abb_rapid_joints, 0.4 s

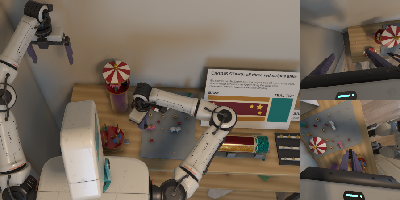R joints 101 38 -95 112 -82 89 13, 407 -139 162, 0 -1 -100, -87 50 -1, 12. L joints 133 13 -132 43 -42 103 -160, 559 215 398, 0 0 -100, 0 -100 0, 128. Torso joints 332. Base. Camera -253 -147 1483, 51 -1 -86, 2 -100 3
T_ROB_R: MoveAbsJ [100.8,38.5,-94.5,112.1,-81.6,89.3,13.1], vmax, fine, tool0;
T_ROB_R: g_MoveTo 12.0;
T_ROB_L: MoveAbsJ [132.9,13.5,-132.0,43.4,-42.0,103.0,-160.4], vmax, fine, tool0;
T_ROB_L: g_MoveTo 128.0;
Set_torso [332.3];
Set_base [0.0,0.0,0.0];

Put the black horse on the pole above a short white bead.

T_ROB_R: MoveAbsJ [100.7,20.7,-94.1,106.9,-80.6,86.7,34.7], vmax, fine, tool0;
T_ROB_R: g_MoveTo 0.0;
T_ROB_L: MoveAbsJ [133.0,13.8,-132.0,44.1,-42.0,102.5,-160.2], vmax, fine, tool0;
Set_torso [334.5];
Set_base [-0.2,0.1,0.0];
